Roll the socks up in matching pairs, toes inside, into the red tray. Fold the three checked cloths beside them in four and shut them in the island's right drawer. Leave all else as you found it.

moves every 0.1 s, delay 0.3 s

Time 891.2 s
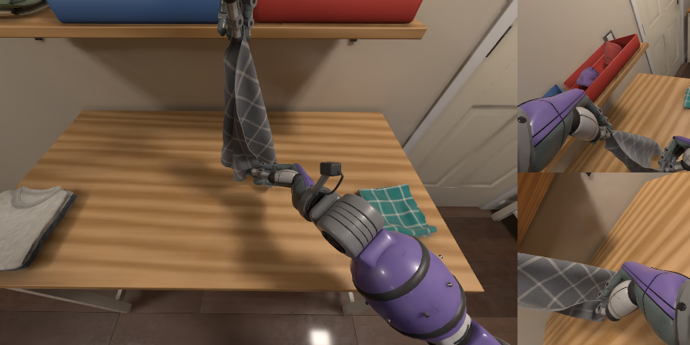C552 R501591324409525534542542580000t516539625i523550626m503546625r488546621e585597240 L492530339500600500459500409000t515455625i523446627m502453625r487453622e418514295 E500552

R511492508502491485500 L494505502500498500500
R511492508502490486500 L494505502500498500500
R511492508502490486500 L494504502500498500500
R512491508502491486500 L494505502500498500500
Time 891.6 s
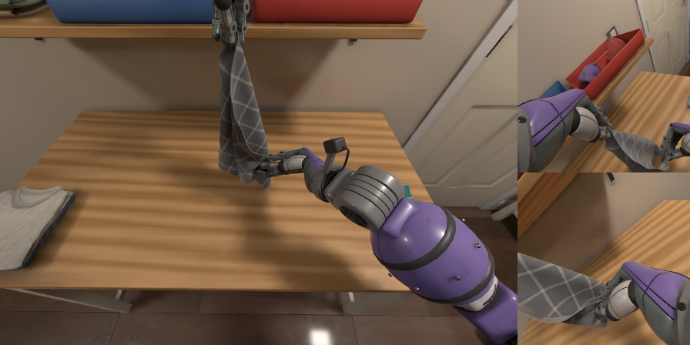C552 R506588327413543523539531587000t516539625i523550626m503546625r488546621e593589251 L490532339500600500461500408000t515455625i523446627m502453625r487453622e416515294 E500552

R511489508502491486500 L493506502500498500500
R510488507502491487500 L493508502500498500500
R510487507502492487500i496481491 L493508502500498500500
R510486507502492487500 L492508502500498500500
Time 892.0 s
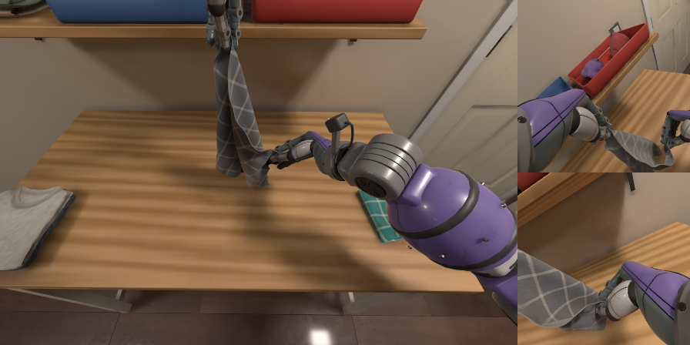C552 R511585330421559514532521592000t516539625i523550626m503546625r488546621e598580259 L487534340500600500464500407000t515455625i523446627m502453625r487453622e414517293 E500552

R510486508502492487500 L492507502500498500500
R510486508502492488500 L492508502500498500500
R510487507502492488500 L493508503500498500500
R510487507501492488500 L493508503500498500500
